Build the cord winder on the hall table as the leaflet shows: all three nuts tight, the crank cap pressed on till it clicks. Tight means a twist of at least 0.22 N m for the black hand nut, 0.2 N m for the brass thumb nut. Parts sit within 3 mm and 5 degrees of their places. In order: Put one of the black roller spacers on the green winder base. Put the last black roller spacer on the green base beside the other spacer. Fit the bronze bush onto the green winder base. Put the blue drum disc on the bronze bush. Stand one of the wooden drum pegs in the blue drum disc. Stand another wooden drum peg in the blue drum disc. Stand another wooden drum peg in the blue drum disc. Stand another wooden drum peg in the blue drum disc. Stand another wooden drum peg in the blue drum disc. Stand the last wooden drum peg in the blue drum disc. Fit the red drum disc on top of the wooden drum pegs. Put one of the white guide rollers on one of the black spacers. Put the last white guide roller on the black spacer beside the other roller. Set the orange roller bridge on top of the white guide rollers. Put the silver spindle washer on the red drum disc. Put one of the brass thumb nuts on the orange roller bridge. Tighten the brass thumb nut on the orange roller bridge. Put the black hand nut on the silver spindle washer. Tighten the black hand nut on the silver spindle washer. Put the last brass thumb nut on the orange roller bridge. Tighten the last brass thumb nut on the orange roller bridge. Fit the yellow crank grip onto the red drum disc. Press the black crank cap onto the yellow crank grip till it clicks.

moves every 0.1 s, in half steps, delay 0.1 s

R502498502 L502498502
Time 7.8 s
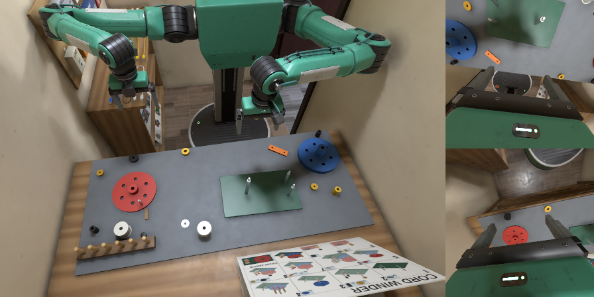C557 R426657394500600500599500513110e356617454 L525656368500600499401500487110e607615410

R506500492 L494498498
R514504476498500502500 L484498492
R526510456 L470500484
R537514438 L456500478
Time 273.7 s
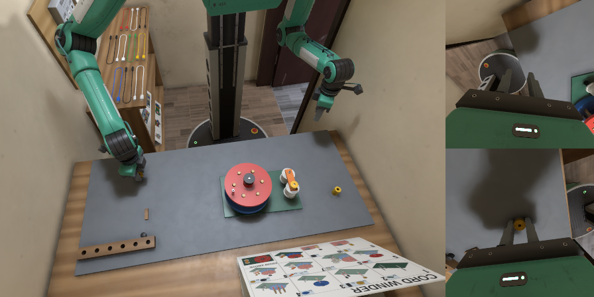C557 R419711354501600500508500600024e377620430 L592685408500600500463500407035e570651496

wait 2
R508480501500498500500
R518464500500494500500
R540460499500488500500
R565464498500480500500
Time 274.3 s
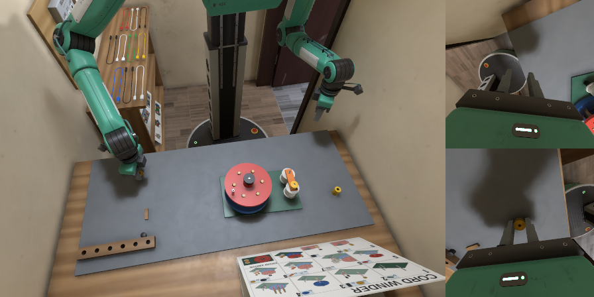C557 R421707354501600500505500600024e377619429 L592685408500600500463500407035e570651496

R589466497500472500500
R601466496500466500500
R607466495500464500500
R609466495500464500500
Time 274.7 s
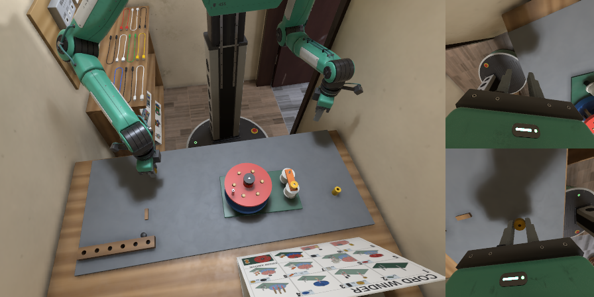C557 R440700353500600500484500599024e383624422 L592685408500600500463500407035e570651496

R609466495498466500500
R607468497500466500500
R609468497500464500500
R609468495500464498500
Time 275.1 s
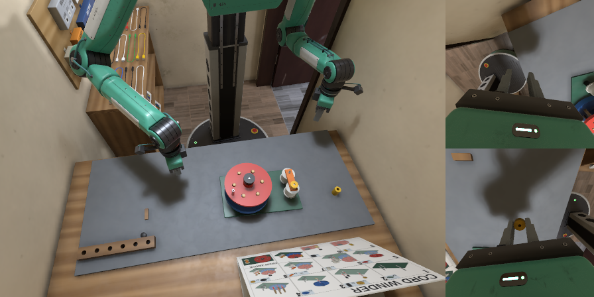C557 R463693352500600500459500591024e395630412 L592685408500600500463500407035e570651496

R609466495500464498500
R609466495500466500500
R609468495500466500500
R607468497500466500500e576508441
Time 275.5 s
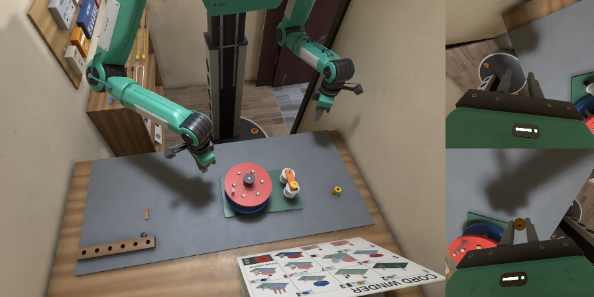C557 R486687350500600500437500578024e410635401 L592685408500600500463500407035e570651496

R609466495500464498500e572490426
R609468495500464498500e574486426
R609476495500464498500
R609486497500464500500e588486442
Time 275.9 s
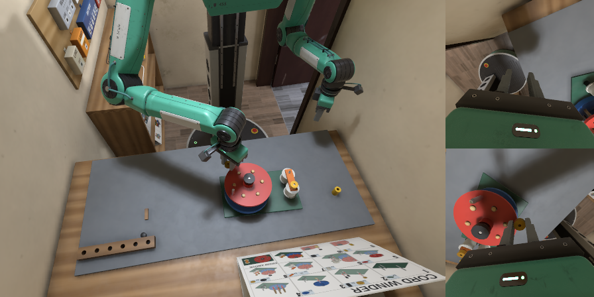C557 R509681349500600500419500559024e426634387 L592685408500600500463500407035e570651496

R611496496498464500500e588476438
R612504494498464500500e595478449
R611506496500464498500
R609506497500464498500
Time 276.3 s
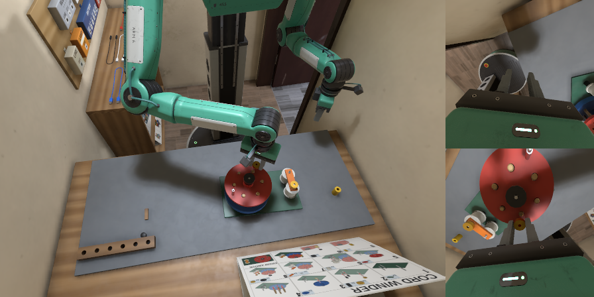C557 R532681348500600500406500535024e447629376 L592685408500600500463500407035e570651497

R597508498498468498500
R583508498498472498500
R563508498500478498500
R540508499500486500500
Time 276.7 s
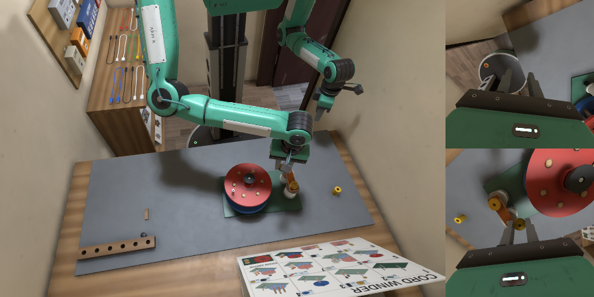C557 R552683347500600500401500513024e464626374 L592685408500600500463500407035e570651497

R520504500498494500500
hold
R498498502
hold
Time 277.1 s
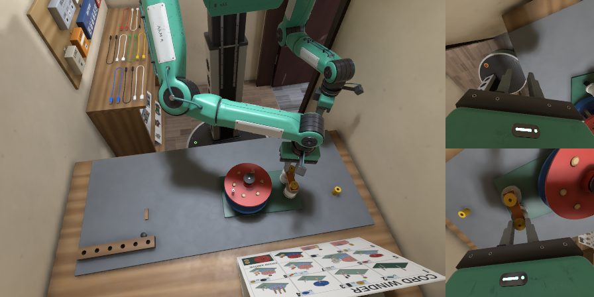C557 R556684347500600500400500509024e467625374 L592685408500600500463500407035e570651497

hold
hold
R498500502
R496500501
hold
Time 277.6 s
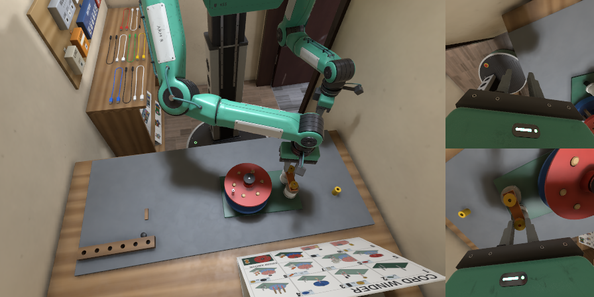C557 R556684347500600500400500509024e466626374 L592685408500600500463500407035e570651497

hold
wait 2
R500502502502500500500
R500506502
R500508502
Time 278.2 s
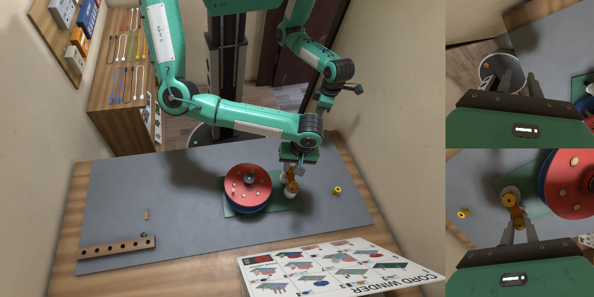C557 R556685347500600501400500509024e467626374 L592685408500600500463500407035e570651497

R500510502
R500510502
R498508502
R498504502
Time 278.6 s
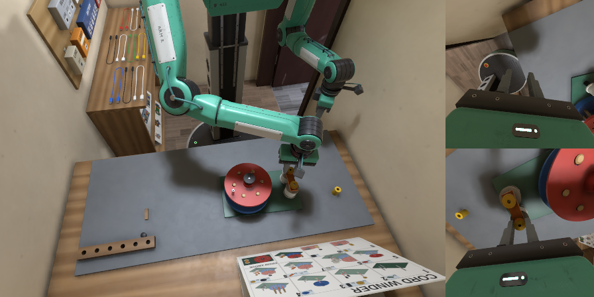C557 R556687347500600501400500509024e467626375 L592685408500600500463500407035e570651497

hold
hold
R498498502
hold
hold
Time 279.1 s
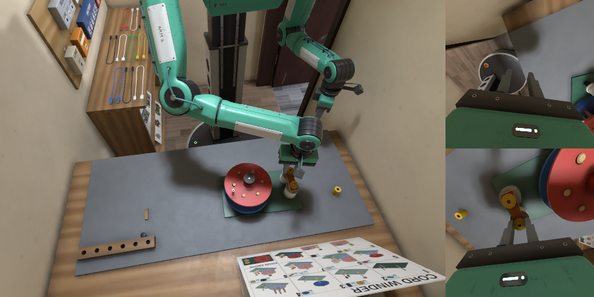C557 R556687347500600501400500509024e467626375 L592685408500600500463500407035e570651497

hold
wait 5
R498500502500478500511
R498500500500454500500
R498500500498424500500
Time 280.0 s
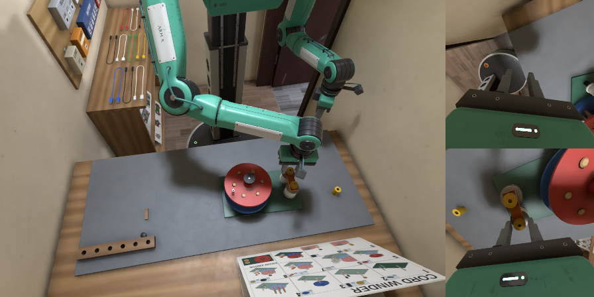C557 R556688347500600501400500493035e467625373 L592685408500600500463500407035e570651497

R498500500498402500500
R498498500500390500500
R498496500500388500500
R498498502500386498500
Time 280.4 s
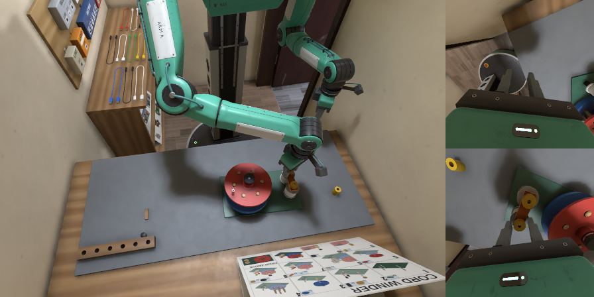C557 R556688347499600500433499426035e466618367 L592685408500600500463500407035e570651497

R498498502500386498500e501474478
R498498502500386500500
R500496502500386500500
R500498502502386500500
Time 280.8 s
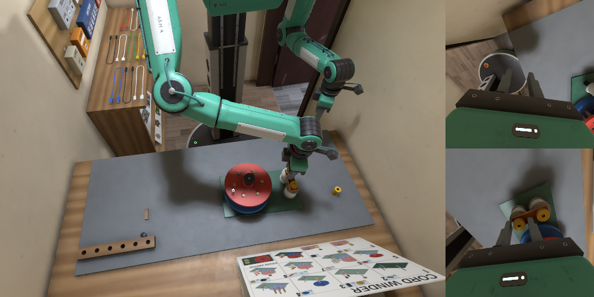C557 R556688347500600499510499401035e467612362 L592685408500600500463500407035e570651497

R500498500502386498500
R500498502500388498500
R498498502500388500500
R498496502500386500500e510478487
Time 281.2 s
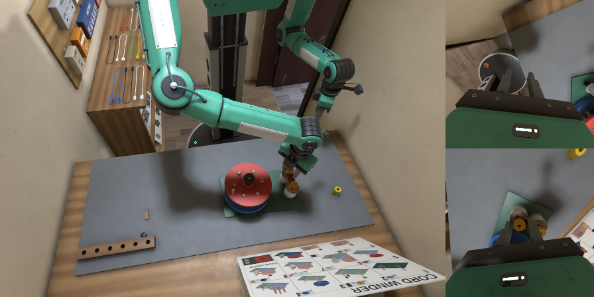C557 R556688347500600500581500441035e468606358 L592685408500600500463500407035e570651497

R498496502500388500500
R498498502500388500500
R500498500500386500500
R500498502500386500500
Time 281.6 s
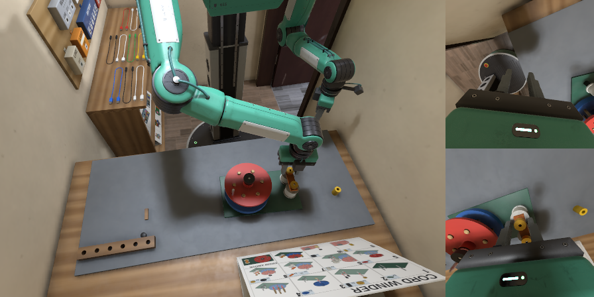C557 R556688347500600500598500519035e469601355 L592685408500600500463500407035e570651497

R498498502500388500500
R498498502500388500500
R498498502500390500500
R498498502500414500500
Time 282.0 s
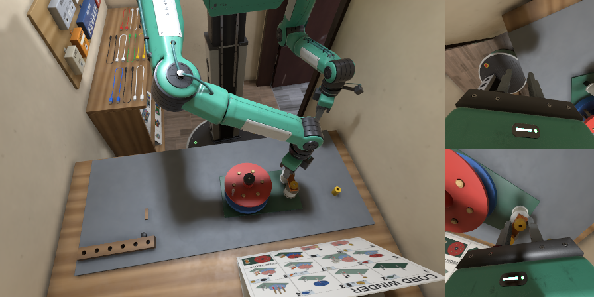C557 R556688347500600500552500585035e471596353 L592685408500600500463500407035e570651497

R498498502500444500486e502500500
R498498502500488500500
R498498500500532500500
R498498500500574500500
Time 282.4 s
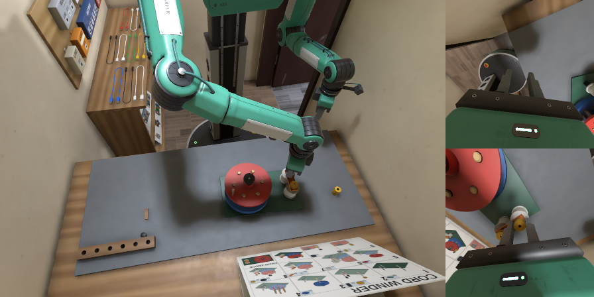C557 R556688347500600500540500591025e471596353 L592685408500600500463500407035e570651497

R498498500500602500495
R498498500500614500500
R498498500500614500500
R498498500500614500500
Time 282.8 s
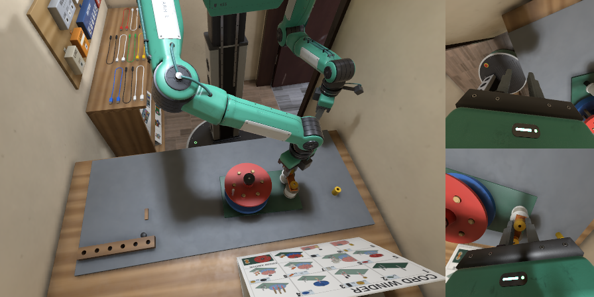C557 R556688347500600500593500536025e469600355 L592685408500600500463500407035e570651497

R498498500500612500500
R498500500500614500500
R498500500500612500500
R498500500500612500500
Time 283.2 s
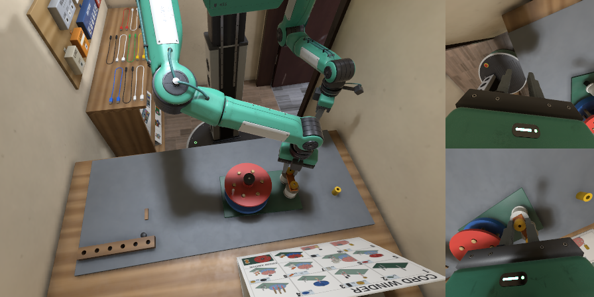C557 R556688347500600500590500456025e468605357 L592685408500600500463500407035e570651497

R498500500500612500500e494532519
R498500500500614500500
R498500500500612500500
R498500500500616500500
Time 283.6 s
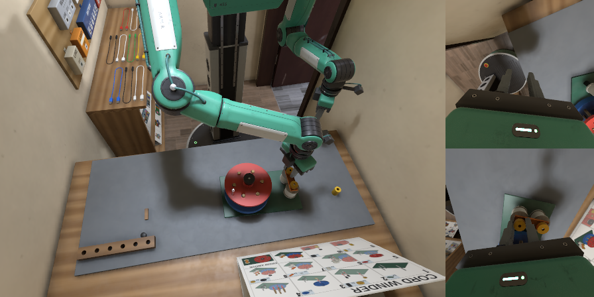C557 R556688347500600500529500404025e467611361 L592685408500600500463500407035e570651497

R498500500500614500500
R498498500500614500500
R498498500500614500500
R498498500500612500500e501534528
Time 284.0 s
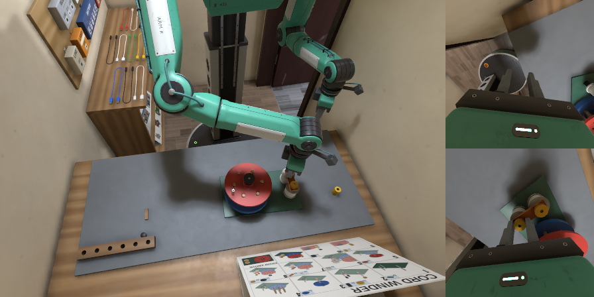C557 R556688347500600500448500415025e466617365 L592685408500600500463500407035e570651497

R498498500500612500500
R498498500500614500500
R498498500500610500500
R498498500500588500500
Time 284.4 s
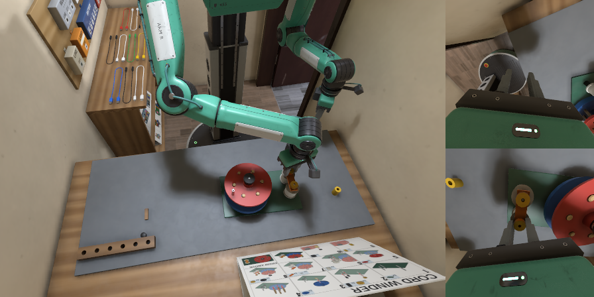C557 R556688347500600500402500480025e466623372 L592685408500600500463500407035e570651497

R498498500500560500500
R498498500500532500500
R498498500500512500500
hold
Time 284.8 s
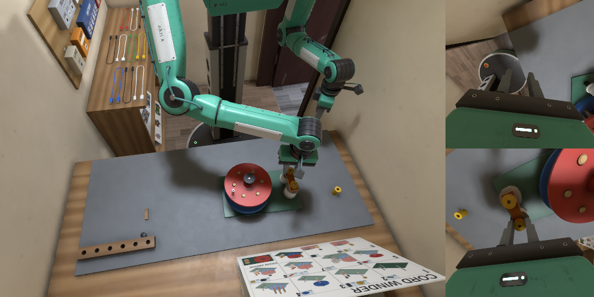C557 R556688347500600500400500509025e467626374 L592685408500600500463500407035e570651497

hold
R498498502500500500500
hold
hold
hold
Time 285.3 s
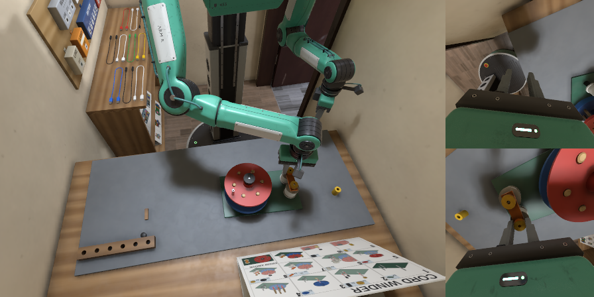C557 R556688347500600500400500510025e467626374 L592685408500600500463500407035e570651496

R498498502500500500500
hold
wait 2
R498498502500494500510
R498498500498476500500
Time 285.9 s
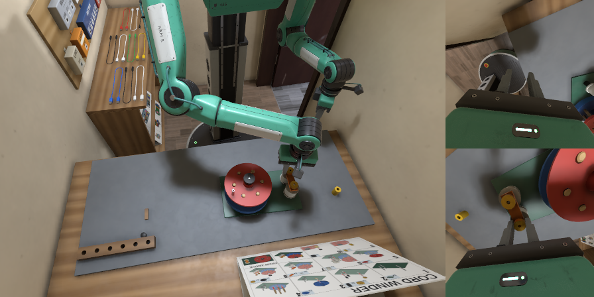C557 R556688347500600500401500510026e467626374 L592685408500600500463500407035e570651497

R498498500498452500500
R500498502500422500500
R500498502500400500500
R500498502500390500500
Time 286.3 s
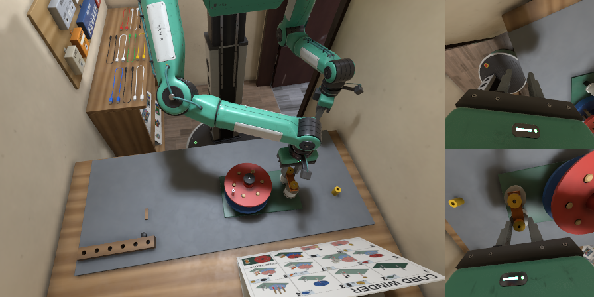C557 R556688347500600500405500468035e466621369 L592685408500600500463500407035e570651497

R498498502500386500500
R498498502500386500500
R498498502500388500500
R500498504500388500500e502476482
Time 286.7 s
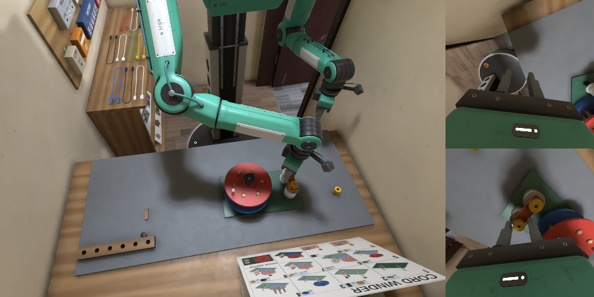C557 R556688347500600499460499408035e466614363 L592685408500600500463500407035e570651497

R500498502500388500500
R498498502500388500500
R498496502502388500500
R498498502502388500500
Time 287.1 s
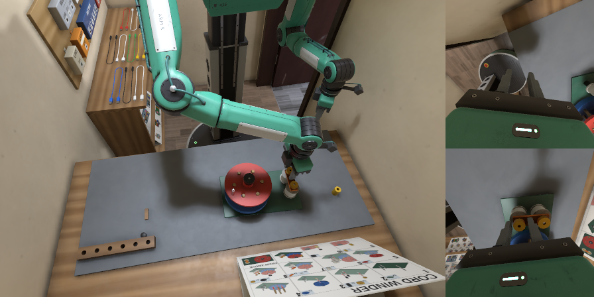C557 R556688347500600499540499408035e467608360 L592685408500600500463500407035e570651497

R500498502500388500500
R500498502500388498500
R498496502500384500500
R498498502500386500500
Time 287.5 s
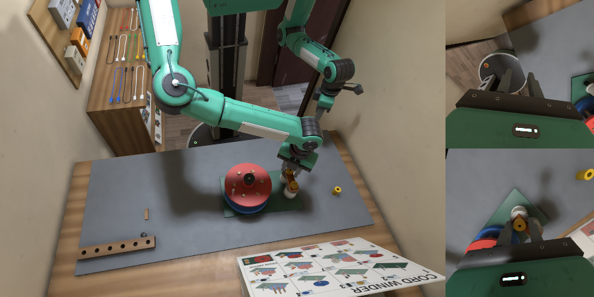C557 R556688347500600500595500468035e468602356 L592685408500600500463500407035e570651497

R500498502500388500500e509484493
R498498500500388500500
R498498502500386500500
R498498502500386500500
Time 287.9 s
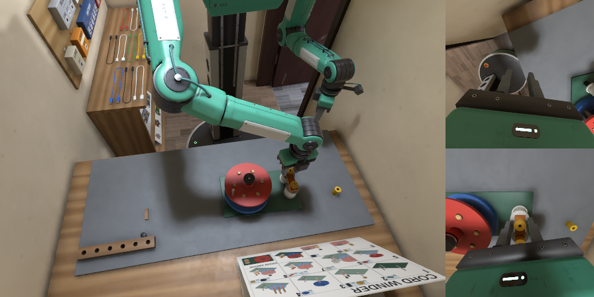C557 R556688347500600500588500548035e470598354 L592685408500600500463500407035e570651497

R498498502500390500500
R498498502500412500500
R498496502500442500487
R500498502500488500500
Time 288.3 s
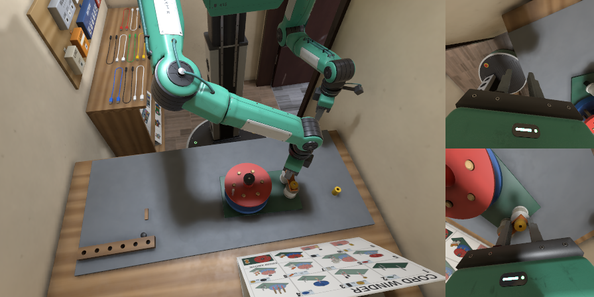C557 R556688347500600500535500594035e471595353 L592685408500600500463500407035e570651497

R500498502500532500500
R498498500500574500500
R498498500500602500500
R498498500500612500496
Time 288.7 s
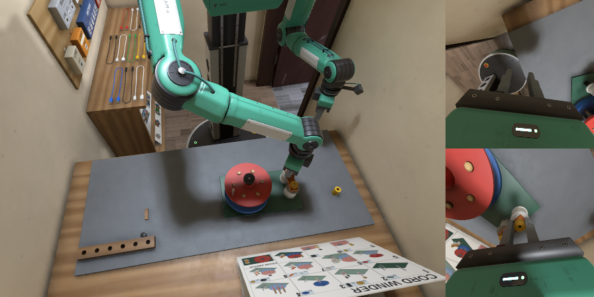C557 R556688347500600500562500578025e471597354 L592685408500600500463500407035e570651497

R498498498500614500500e492528513
R498498498500614500500
R498498498500614500500
R498498498500614500500
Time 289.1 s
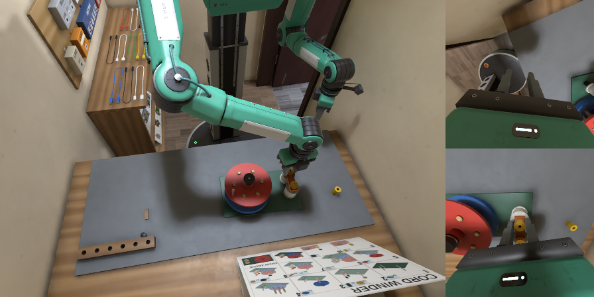C557 R556688347500600500600500507025e469602356 L592685408500600500463500407035e570651497

R498498498500614500500
R496498498500616500500
R496498498500614500500
R496498500500612502500
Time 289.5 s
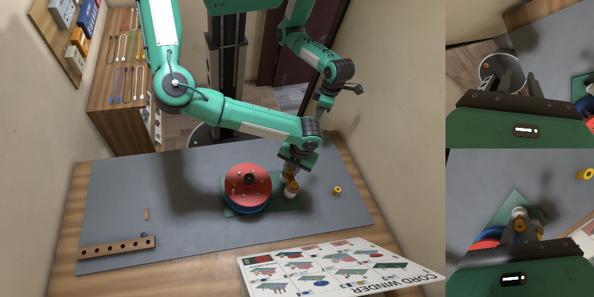C557 R556688347500600500572500431025e467607359 L592685408500600500463500407035e570651497

R496498500500614502500
R496500500500614500500e495534522
R496500500500614500500
R496498500500612500500
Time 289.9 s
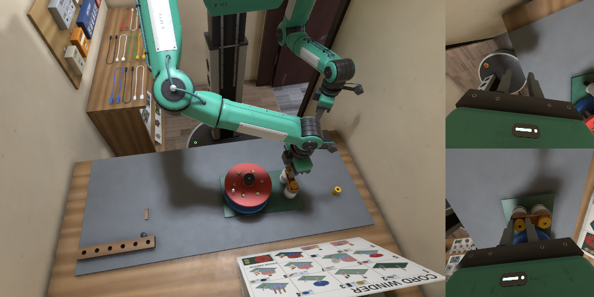C557 R556688347500600500497500400025e466613363 L592685408500600500463500407035e570651497

R496498500500612500500
R496498501500614502500
R496498501500612502500
R496498501500614500500e504534531
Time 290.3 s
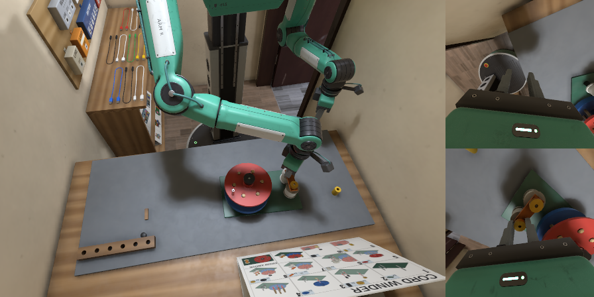C557 R556688347500600500425500434025e466619367 L592685408500600500463500407035e570651497

R496498501500610500500
R496498501500590500500
R498498502500562500500
R498498502500532500500
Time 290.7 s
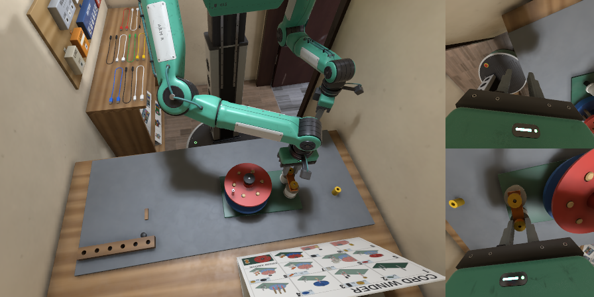C557 R556688347500600500400500499025e467625373 L592685408500600500463500407035e570651497

hold
hold
hold
R498498502500478500510
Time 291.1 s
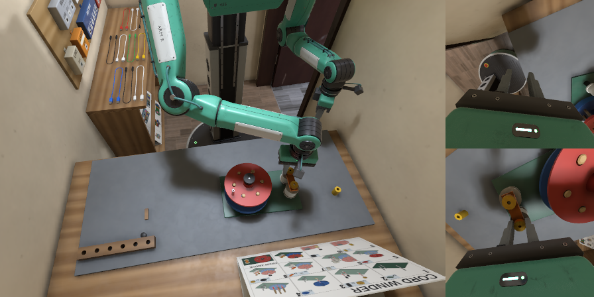C557 R556688347500600500400500509025e467625373 L592685408500600500463500407035e570651497

R498498502500454500500
R498498502500424500500
R498498502500402500500
R498498502500390500500
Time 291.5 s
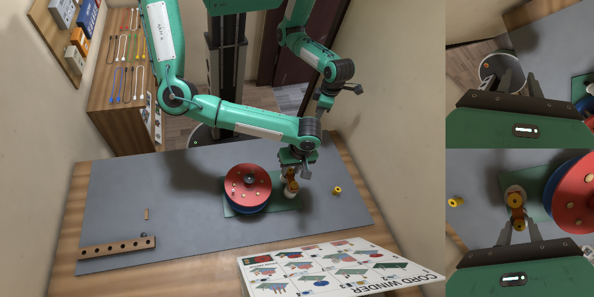C557 R556688347500600500405500468035e466621369 L592685408500600500463500407035e570651497

R498498502500386500500
R500498502500386500500e503474478
R500498502502386500500
R500498502502388500500
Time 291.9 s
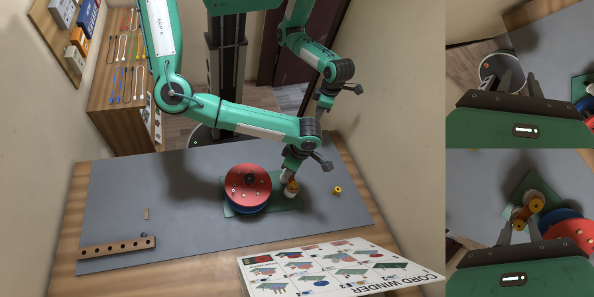C557 R556689347500600499459499409035e466615364 L592685408500600500463500407035e570651497

R500496500500386498500
R498498502500386498500
R498498502500388500500
R498498502500388500500
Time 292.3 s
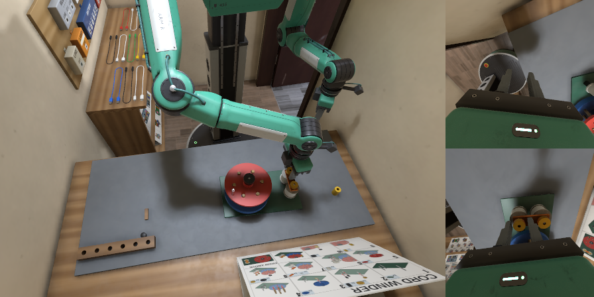C557 R556689347500600500541500409035e467608359 L592685408500600500463500407035e570651497

R500496502500388500500
R498498502500388500500
R498498502500386500500e507480491
R498498502500388500500
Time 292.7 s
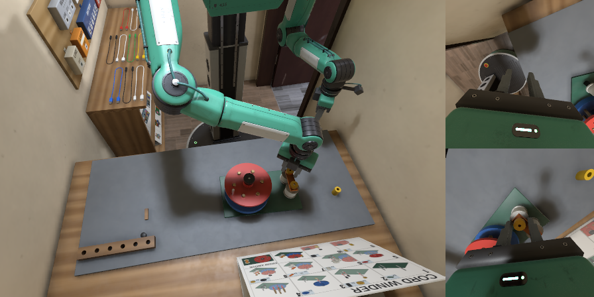C557 R556689347500600499595500468035e468603356 L592685408500600500463500407035e570651497

R500498502502386500500
R500498502500386500500
R498498502500386500500
R498498502500386500500
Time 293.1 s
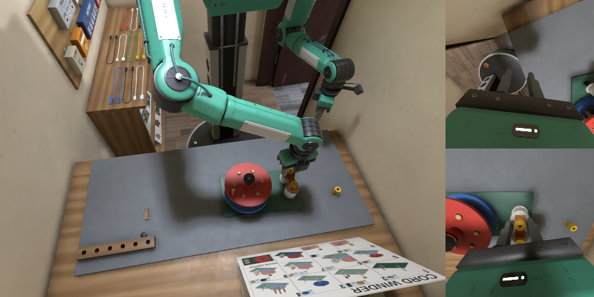C557 R556689347500600500588500548035e470598354 L592685408500600500463500407035e570651497

R498496500500390500500
R498498502500414500500
R498498502500444500487
R500498502500488500500
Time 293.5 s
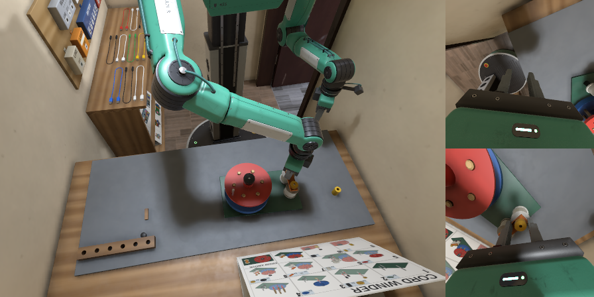C557 R556689347500600500536500593034e472594353 L592685408500600500463500407035e570651497

R498498500500532500500
R498498500500574500500
R498498500500600500495e493524509
R498498500500612500500
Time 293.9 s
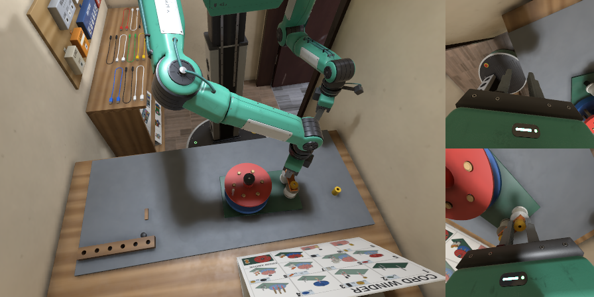C557 R556689347500600500562500578025e471597354 L592685408500600500463500407035e570651497

R498498500500614500500
R498498500500612500500
R498498500500614500500
R498498500500612500500
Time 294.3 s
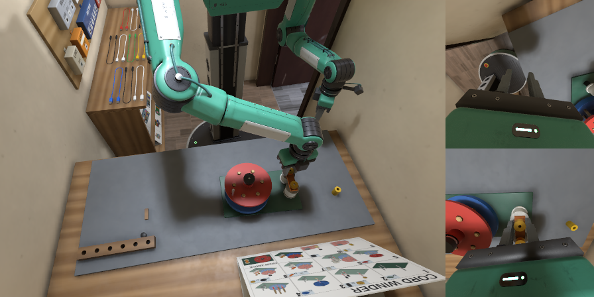C557 R556689347500600500600500507025e469601356 L592685408500600500463500407035e570651497

R498498500500614500500
R498498500500614500500
R496498500500614500500e494532517
R496498500500614500500
